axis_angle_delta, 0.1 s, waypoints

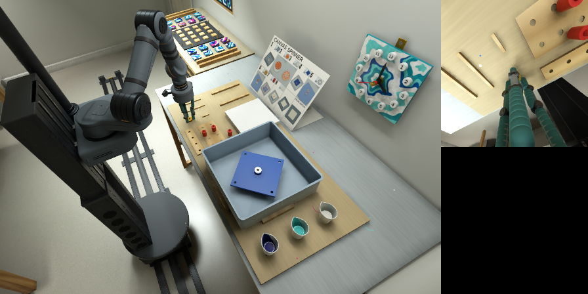R 414 140 850, 0 0 -100, 18 -98 0, 27. Base. Camera 228 -807 1737, 21 60 -77, 90 -43 -9

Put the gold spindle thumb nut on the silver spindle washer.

position: 0.2 -0.6 2.7; rotation: 0.81 -0.32 0.49 0.3; gripper: 1.9
base: 0.0 0.0 0.0
